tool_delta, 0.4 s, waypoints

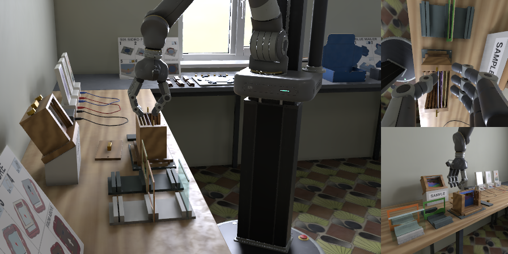R -138 394 1489, -10 99 -2, -98 -10 -18, 29, tips 0 -26 176, 30 25 178, 0 26 178, -30 26 178. Base. Camera 596, 0 29 96, 100 -2 0

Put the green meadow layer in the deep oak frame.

R662523504500500499510t500494500i500505500m500504500r500504500 B500500500
